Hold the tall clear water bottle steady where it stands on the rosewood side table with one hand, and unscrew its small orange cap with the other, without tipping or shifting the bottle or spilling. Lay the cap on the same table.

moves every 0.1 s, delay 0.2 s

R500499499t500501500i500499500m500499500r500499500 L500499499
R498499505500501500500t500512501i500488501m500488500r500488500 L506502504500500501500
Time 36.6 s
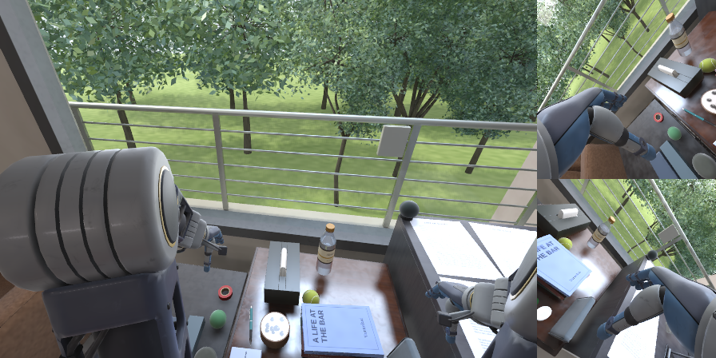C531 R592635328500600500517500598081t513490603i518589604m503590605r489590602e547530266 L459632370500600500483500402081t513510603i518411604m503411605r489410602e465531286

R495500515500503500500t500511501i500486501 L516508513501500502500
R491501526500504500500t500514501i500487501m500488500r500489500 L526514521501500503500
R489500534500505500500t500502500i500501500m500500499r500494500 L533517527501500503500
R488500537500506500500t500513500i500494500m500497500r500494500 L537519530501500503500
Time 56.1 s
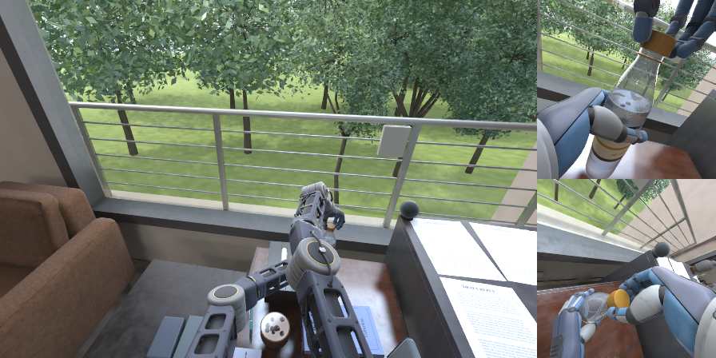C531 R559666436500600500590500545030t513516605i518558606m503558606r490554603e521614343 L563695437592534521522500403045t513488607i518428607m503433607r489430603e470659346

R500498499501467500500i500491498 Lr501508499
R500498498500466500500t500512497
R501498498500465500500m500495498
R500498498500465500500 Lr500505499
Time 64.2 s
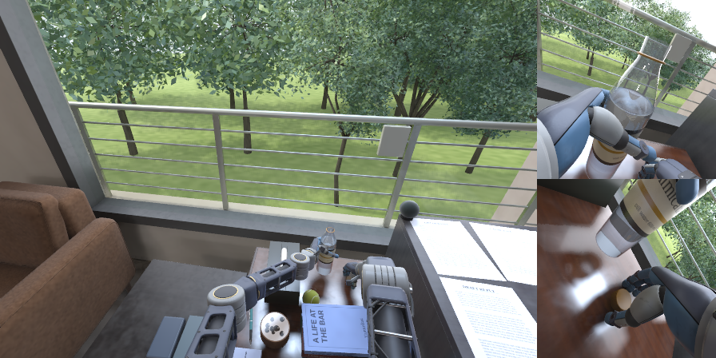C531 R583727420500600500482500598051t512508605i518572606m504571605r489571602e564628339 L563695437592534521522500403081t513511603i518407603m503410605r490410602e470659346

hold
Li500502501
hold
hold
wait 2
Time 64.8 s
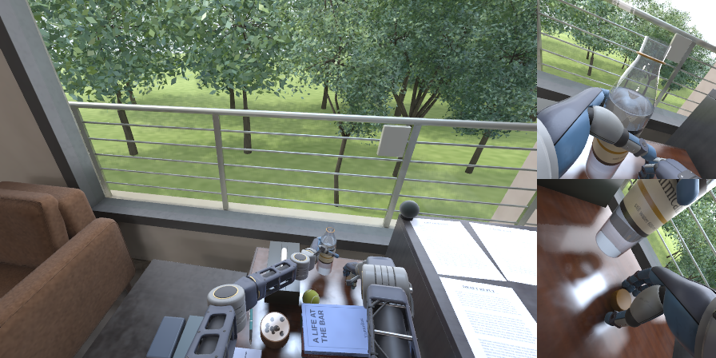C531 R583727420500600500482500598050t512508605i518571606m504571605r489571602e564628339 L563695437592534521522500403081t513511603i518410604m503410605r490410602e470659346

hold
Li500501500
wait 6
R500497499 L497498499
R500492499 L493496498
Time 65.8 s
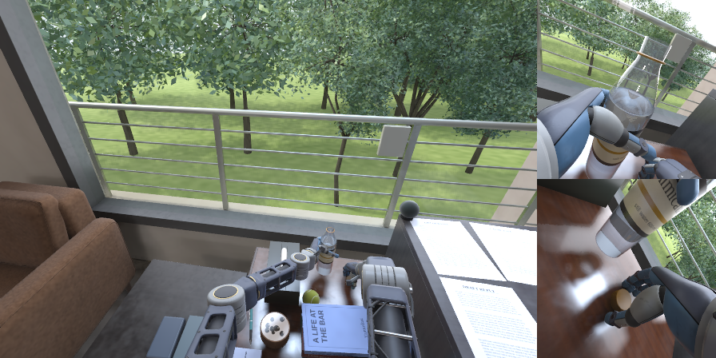C531 R583727420500600500482500598050t512508605i518571606m504571605r489571602e564628339 L563695437592534521522500403081t513511603i518411604m503410605r490410602e470659346

R500486499 L487493497
R500480498 L481491495
R500475497 L476488493
R501468496 L470483492
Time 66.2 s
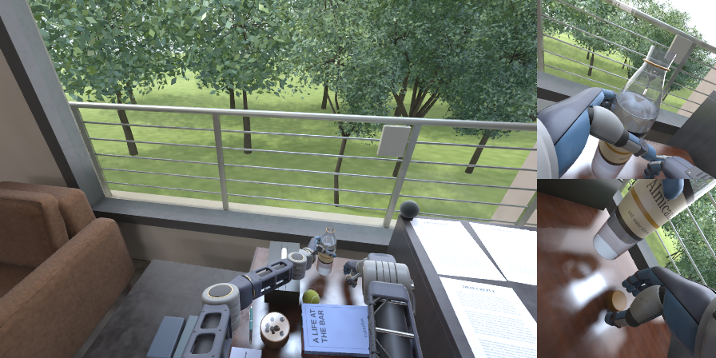C531 R583723420500600500482500598050t512508605i518571606m504570605r489571602e564625339 L559693436591534521523500403081t513511603i518411604m503410605r490410602e466658347

R502464493 L466479491
R503460491 L463476490
R503459488 L464473489
R504459485e499459492 L465468490
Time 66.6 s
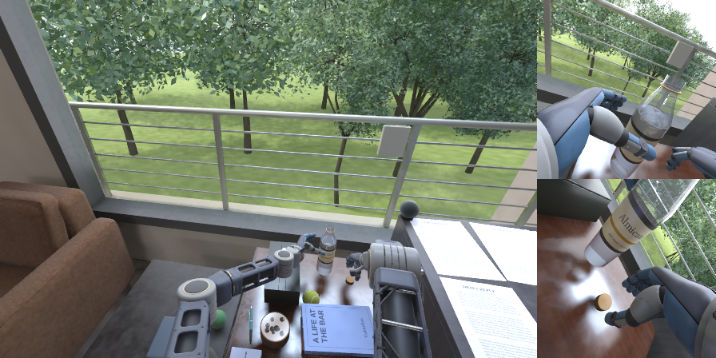C531 R584712419500600500482500598050t512508605i518571606m504570605r489571602e564611339 L548687433591534521523500403081t513511603i518411604m503410605r490410602e450653347

R505465485e499466492 L471469491
R505474488e499476493 L480476493
R503485491e499486496 L490484496
R501493495 L496493498
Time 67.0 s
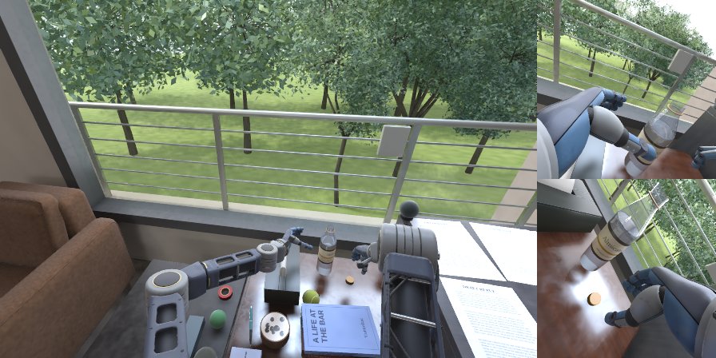C531 R586694413500600500483500598050t512508605i518571606m504570605r489571602e565594336 L532674429591534521523500403081t513511603i518411604m503410605r490410602e434643345

hold
L500499499
hold
L500499499
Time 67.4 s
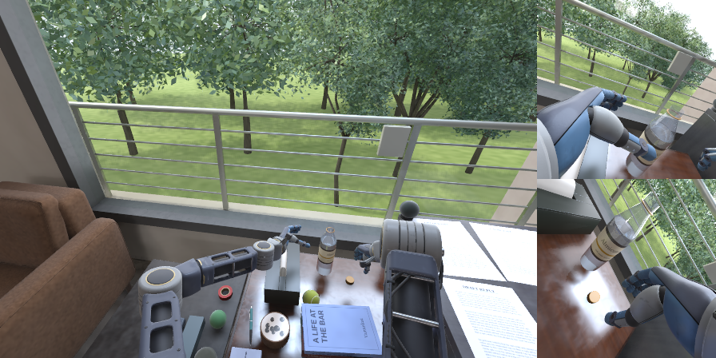C531 R586692411500600500482500598050t512508605i518571606m504570605r489571602e565590334 L531672428591534521522500403081t513511603i518411604m503410605r490410602e431639344

hold
hold
hold
hold
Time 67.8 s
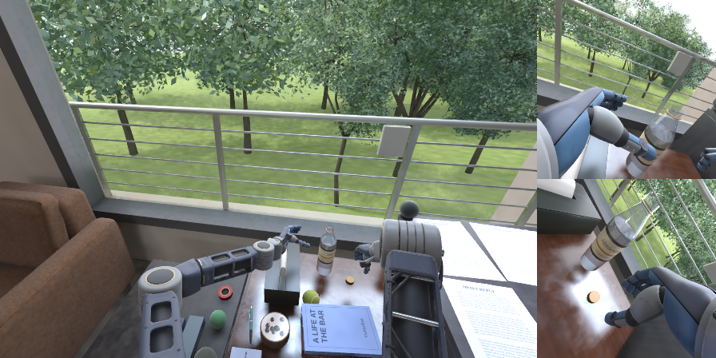C531 R586692411500600500482500598050t512508605i518571606m504570605r489571602e564590334 L531672428591534521522500403081t513511603i518411604m503410605r490410602e431639344

hold
hold
hold
hold
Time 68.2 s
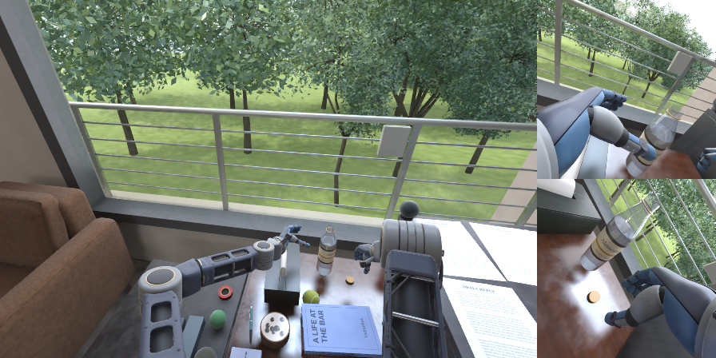C531 R586692411500600500482500598050t512508605i518571606m504570605r489571602e565590334 L531672428591534521522500403081t513511603i518411604m503410605r490410602e431639344

hold
hold
hold
hold
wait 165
done
